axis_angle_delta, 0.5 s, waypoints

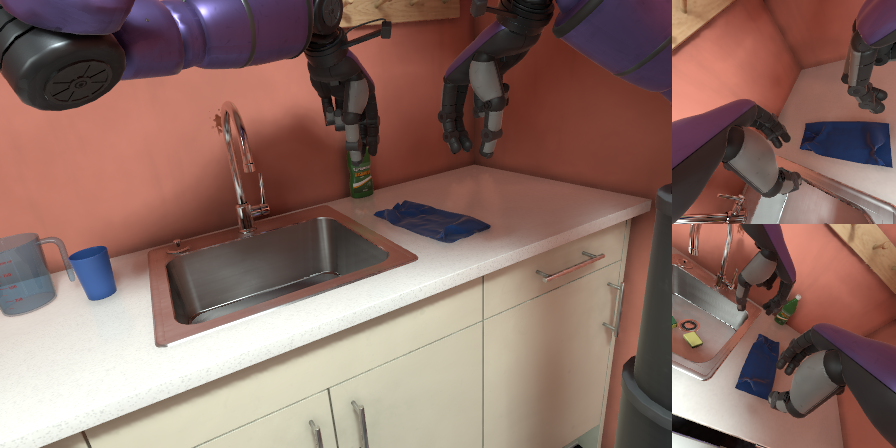R 482 -70 1128, 0 0 -100, 100 -9 0, 56, tips 26 41 217, 42 123 219, 11 123 219, -17 71 116, -37 68 105. L 685 89 1120, 0 0 -100, -74 67 0, 76, tips 26 -31 217, 41 -133 220, 11 -133 220, -17 -70 116, -37 -68 104. Camera -194 548 1306, 87 -36 -35, -42 -90 -12

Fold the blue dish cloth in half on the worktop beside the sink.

done
